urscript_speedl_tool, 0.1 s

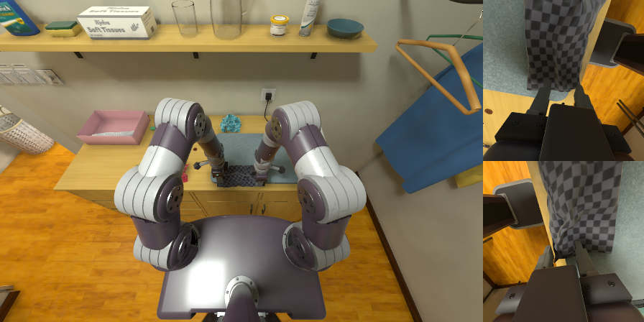R 89 741 360, 0 100 0, 0 0 100, 43. L -106 729 376, 0 100 1, 2 1 -100, 47. Base. Head 0 57. Camera 1676, 0 84 54, 100 0 0

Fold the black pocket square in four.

speedl(in_tool([0.000, -0.029, 0.003, 0.00, 0.00, 0.00]), a=5) # right
rq_move(98) # right
speedl(in_tool([-0.012, -0.014, -0.035, 0.00, 0.00, -0.31]), a=5) # left
rq_move(129) # left
set_base([0.000, 0.000, 0.00])
set_head([0.00, 0.00])
